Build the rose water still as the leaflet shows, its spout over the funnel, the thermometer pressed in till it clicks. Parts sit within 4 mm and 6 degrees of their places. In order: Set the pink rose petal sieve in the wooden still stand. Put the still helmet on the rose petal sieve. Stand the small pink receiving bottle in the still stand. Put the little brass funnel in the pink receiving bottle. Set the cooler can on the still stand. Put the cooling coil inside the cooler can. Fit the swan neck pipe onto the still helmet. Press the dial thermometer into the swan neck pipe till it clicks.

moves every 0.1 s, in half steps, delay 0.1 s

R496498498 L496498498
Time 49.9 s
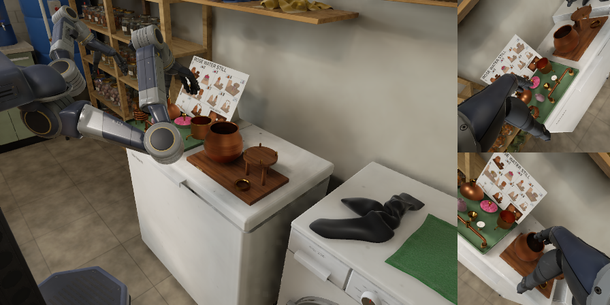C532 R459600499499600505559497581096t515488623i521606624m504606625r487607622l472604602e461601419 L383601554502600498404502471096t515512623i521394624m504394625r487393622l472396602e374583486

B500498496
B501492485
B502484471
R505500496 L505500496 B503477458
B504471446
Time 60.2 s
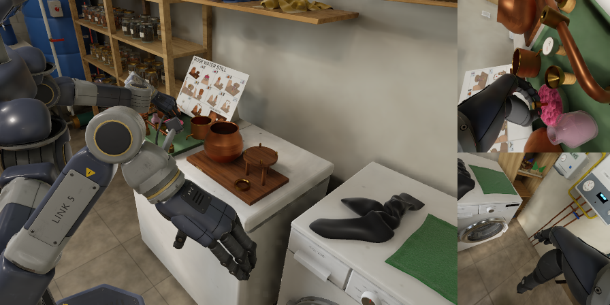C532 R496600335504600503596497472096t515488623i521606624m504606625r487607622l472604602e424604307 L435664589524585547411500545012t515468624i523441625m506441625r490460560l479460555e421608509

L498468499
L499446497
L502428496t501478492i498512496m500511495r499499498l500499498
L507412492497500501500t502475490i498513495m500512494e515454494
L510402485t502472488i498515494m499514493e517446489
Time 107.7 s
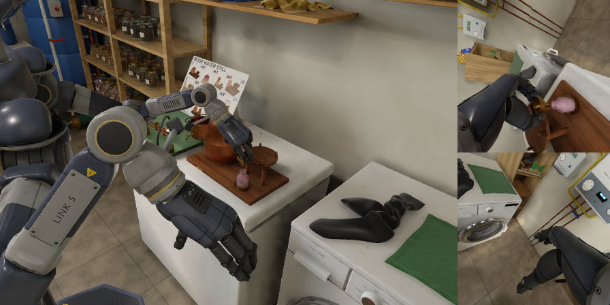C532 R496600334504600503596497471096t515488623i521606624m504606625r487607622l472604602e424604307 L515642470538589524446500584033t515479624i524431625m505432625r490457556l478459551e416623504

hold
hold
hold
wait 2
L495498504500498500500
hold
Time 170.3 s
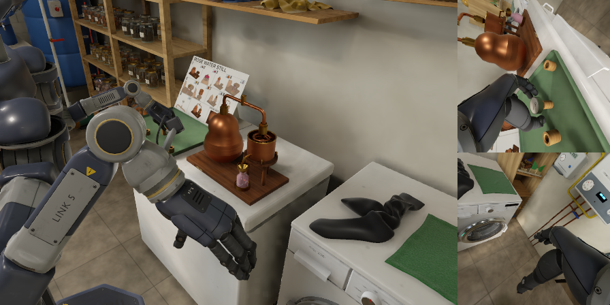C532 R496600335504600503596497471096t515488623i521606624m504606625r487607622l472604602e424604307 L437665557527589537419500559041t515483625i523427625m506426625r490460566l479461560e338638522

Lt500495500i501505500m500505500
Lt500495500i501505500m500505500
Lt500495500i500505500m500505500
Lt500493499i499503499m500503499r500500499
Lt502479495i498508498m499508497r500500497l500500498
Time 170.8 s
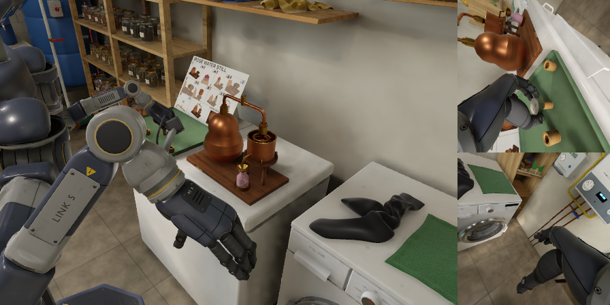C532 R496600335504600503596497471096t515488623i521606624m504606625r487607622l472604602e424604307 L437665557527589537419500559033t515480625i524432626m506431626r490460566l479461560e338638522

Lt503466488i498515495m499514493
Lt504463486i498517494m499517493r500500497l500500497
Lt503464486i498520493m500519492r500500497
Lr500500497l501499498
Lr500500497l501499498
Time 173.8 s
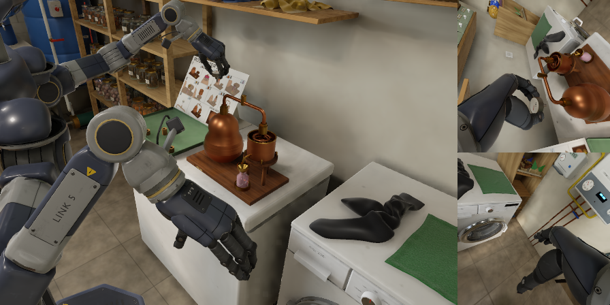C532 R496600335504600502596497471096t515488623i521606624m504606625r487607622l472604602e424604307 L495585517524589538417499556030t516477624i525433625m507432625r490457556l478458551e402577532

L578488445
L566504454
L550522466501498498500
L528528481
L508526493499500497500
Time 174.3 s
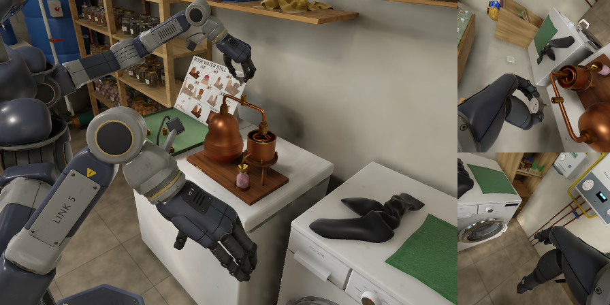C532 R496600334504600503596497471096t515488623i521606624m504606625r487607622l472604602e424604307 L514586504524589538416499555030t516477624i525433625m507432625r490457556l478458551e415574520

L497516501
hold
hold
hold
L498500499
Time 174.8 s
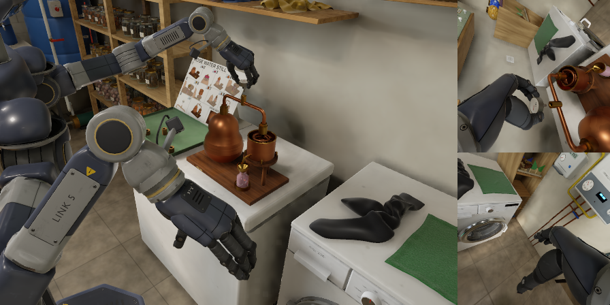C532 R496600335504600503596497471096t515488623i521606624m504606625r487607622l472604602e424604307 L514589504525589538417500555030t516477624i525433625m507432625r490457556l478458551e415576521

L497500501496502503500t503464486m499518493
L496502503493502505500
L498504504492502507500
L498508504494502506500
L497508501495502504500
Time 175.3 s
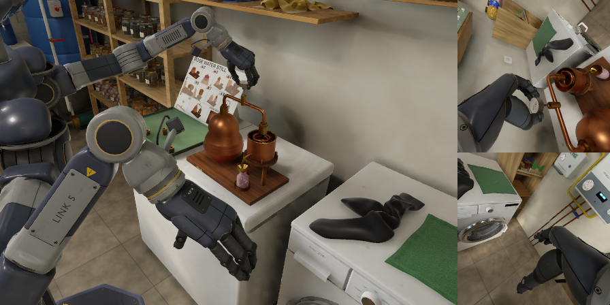C532 R496600335504600503596497471096t515488623i521606624m504606625r487607622l472604602e424604307 L515590504522592533417499556030t516477624i525433625m507432625r490457556l478458551e416576519

L496510500
L495510502
L496510503
L496508503
L497510501
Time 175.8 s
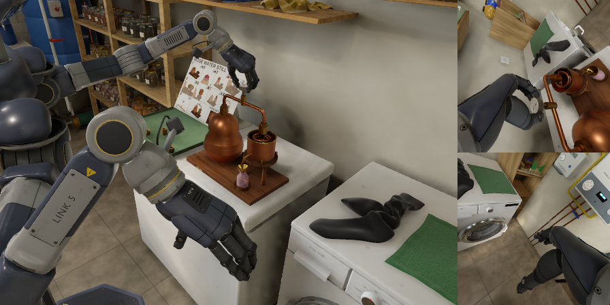C532 R496600335504600503596497471096t515488623i521606624m504606625r487607622l472604602e424604307 L515593504521593531418499557030t515477624i525433625m507432625r490457556l478458551e416578519

L497512501
L497514501
L499516502
L497516501
L496518503t507464486e494504506
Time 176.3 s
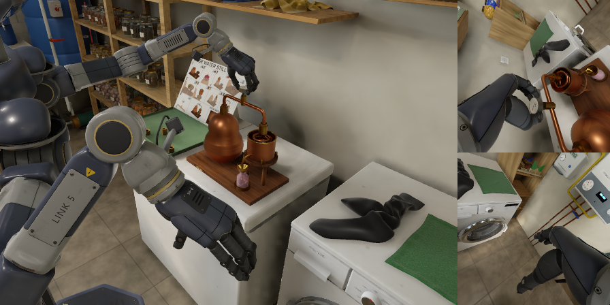C532 R496600334504600503596497471096t515488623i521606624m504606625r487607622l472604602e424604307 L515595503521592532418499557029t513477624i525434625m507432625r490457556l478458551e416580520

L498522504
L498524504
L498528504
hold
Lt505463486
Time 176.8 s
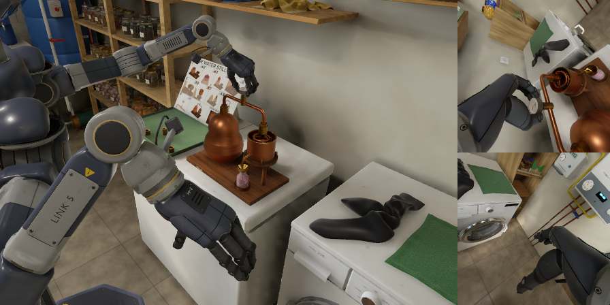C532 R496600334504600503596497471096t515488623i521606624m504606625r487607622l472604602e424604307 L514596503522592532418500557029t514478624i524434625m507432625r490457556l478458551e415580521

hold
hold
L500512504
L500504504499500502500
L498500504497500501500
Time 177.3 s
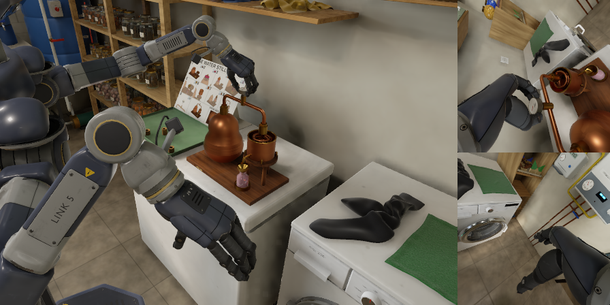C532 R496600334504600503596497471096t515488623i521606624m504606625r487607622l472604602e424604307 L514596503522592532418500557029t513477624i524434625m507432625r490457556l478458551e416579520

L496496503496500500500
L495494502496500498500
L496494500496500498500
L496494500
L496494500
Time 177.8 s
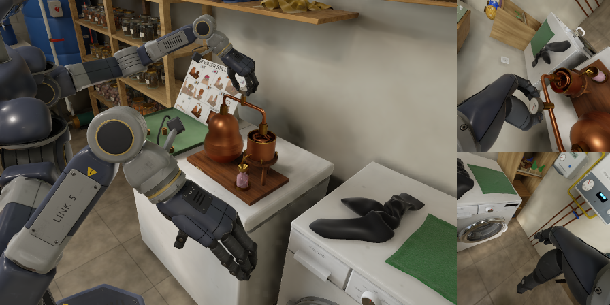C532 R496600334504600503596497471096t515488623i521606624m504606625r487607622l472604602e424604307 L515595504522593529418502557030t513477624i525434625m507432625r490457556l478458551e415580521

hold
hold
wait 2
L495498502
hold
L495498502
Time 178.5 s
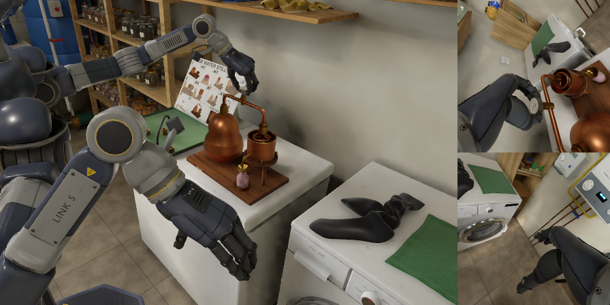C532 R496600334504600503596497471096t515488623i521606624m504606625r487607622l472604602e424604307 L514595504522593529418502557030t513477624i525434625m507432625r490457556l478458551e415580521

hold
hold
L496500500
L496502500
L497502501
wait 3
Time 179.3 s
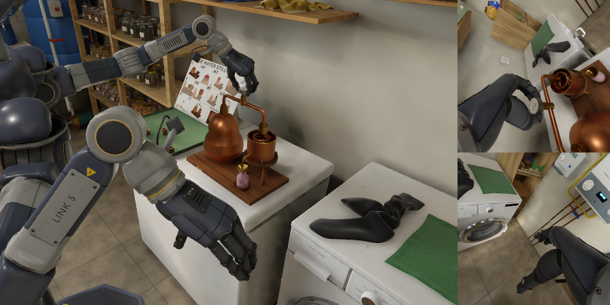C532 R496600334504600503596497471096t515488623i521606624m504606625r487607622l472604602e424604307 L514596504522593529418502557031t513478624i524433625m507432625r490457556l478458551e415580521

Lt502481496i498509498m499510497
Lt500499500i500501500m500501500
Lt500501500i500499500m500499500
Lt500502500i500497500m500497500
Lt500503500i500496500m500496500
Lt501506500i500491500m500492500r500501502l500501502
Lt501512500i500485500m500485500r500500504l500501504
Lt501516500i499481500m500483500r500501504l500501503
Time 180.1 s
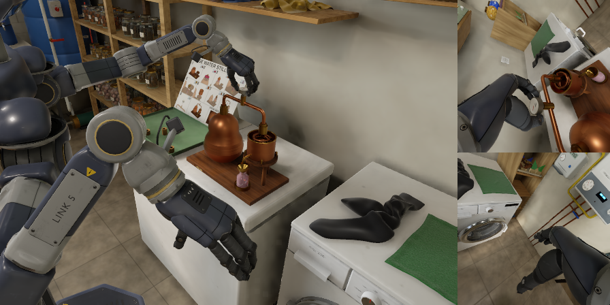C532 R496600335504600503596497471096t515488623i521606624m504606625r487607622l472604602e424604307 L514596504522593529418502557044t513484624i525426626m507424626r490457557l478459552e415580521

Lt501512500m499488500r500503504l501502503
Lt501506500r500502504l501502503
Lr500500503
Lr500499503l500500502
Lr500500502
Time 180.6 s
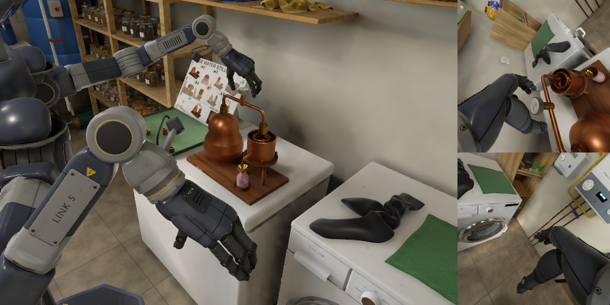C532 R496600334504600503596497471096t515488623i521606624m504606625r487607622l472604602e424604307 L514596504522593529418502557073t515498625i524409626m506410626r490459564l479461558e415580521

Lr500500502l500500502
L495492502r500501501
L495478502r500501501
L486464504
L468454508
L444456515
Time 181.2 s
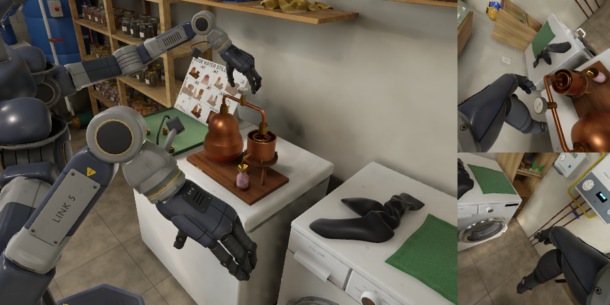C532 R496600334504600503596497471096t515488623i521606624m504606625r487607622l472604602e424604307 L513590504522593529418502557073t515498625i524409626m506410626r490460566l478461560e414577522

L418466521e449496547
L403478527e435504556
L401486528e433510552
L402492526
L402498524
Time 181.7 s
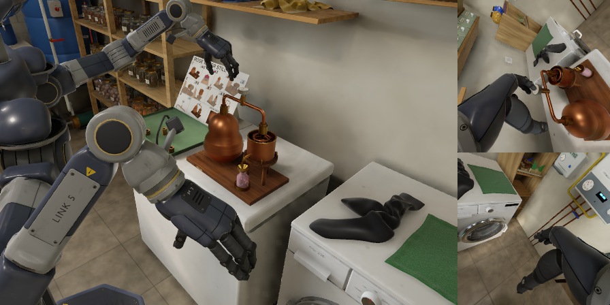C532 R496600335504600503596497471096t515488623i521606624m504606625r487607622l472604602e424604307 L490583510523593529418502557073t515498625i524409626m506410626r490460566l478461560e397579536

L411498522
L423500520
L440500515
L458500511e468504512
L474502506
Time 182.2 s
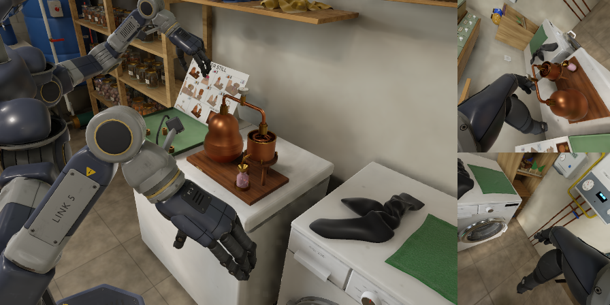C532 R496600335504600503596497471096t515488623i521606624m504606625r487607622l472604602e424604307 L469583515523593529418502557073t515498625i524409626m506410626r490460566l478461560e383583542

hold
hold
hold
L497498501
hold
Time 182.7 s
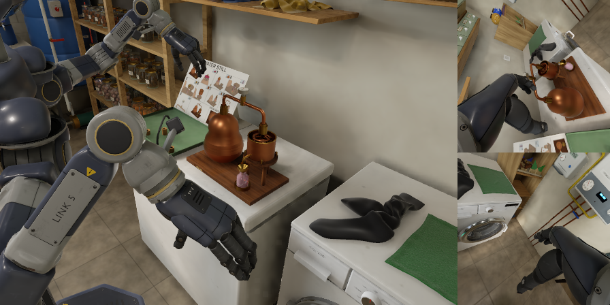C532 R496600335504600503596497471096t515488623i521606624m504606625r487607622l472604602e424604307 L468583516522593529418502557073t515498625i524409626m506410626r490460566l478461560e382583543

hold
hold
hold
hold
hold
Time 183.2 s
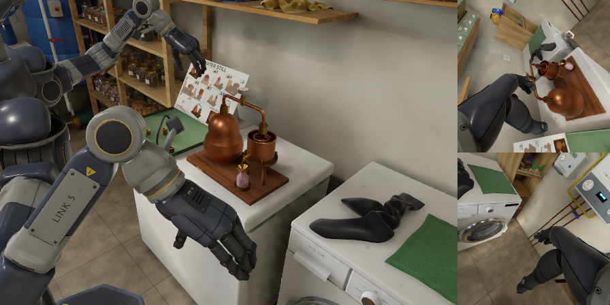C532 R496600335504600503596497471096t515488623i521606624m504606625r487607622l472604602e424604307 L468583516522593529418502557073t515498625i524409626m506410626r490460566l478461560e382583543

hold
hold
hold
hold
hold
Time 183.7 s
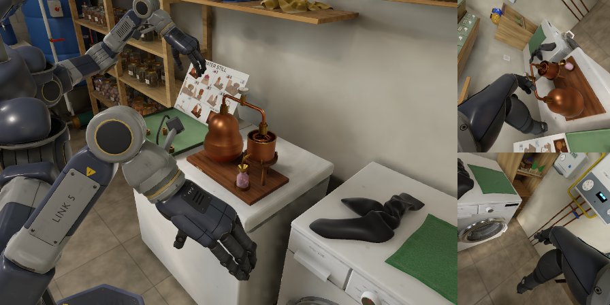C532 R496600335504600503596497471096t515488623i521606624m504606625r487607622l472604602e424604307 L468583516522593529418502557073t515498625i524409626m506410626r490460566l478461560e382583543

done
